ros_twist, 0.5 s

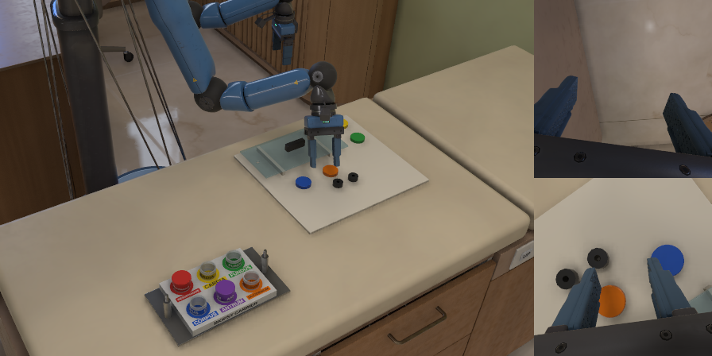R 435 -559 846, -8 -50 -86, -99 15 1, 52. L 530 67 816, 0 0 -100, 0 100 0, 94. Base. Camera -170 -1821 1925, 26 73 -63, 95 -30 4

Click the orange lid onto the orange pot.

right_twist: {linear: {x: 0.052, y: 0.033, z: -0.024}, angular: {x: -0.01, y: -0.01, z: 0.02}}
right_gripper: {position: 0.052}
left_twist: {linear: {x: 0.000, y: 0.000, z: 0.000}, angular: {x: 0.00, y: 0.00, z: 0.00}}
left_gripper: {position: 0.094}
cmd_vel: {linear: {x: 0.000, y: 0.000}, angular: {z: 0.000}}
